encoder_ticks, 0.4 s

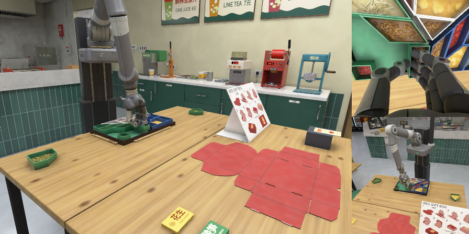R joints 9 60 12 125 -52 0 -61, 409 68 62, -6 17 -98, -33 93 18, 0, tips 0 -12 175, 30 9 178, 0 9 178, -30 8 178. Torso joints 976. Base. Camera 1491 -424 448, -79 55 -28, 56 83 2
2150,2728,2179,3467,1456,2051,1359,0,0,-12,175,30,9,178,0,9,178,-30,8,178,976,0,0,2048

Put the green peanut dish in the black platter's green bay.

2123,2746,2161,3456,1469,2029,1370,0,0,2,168,30,1,174,0,1,174,-30,0,175,976,0,0,2048
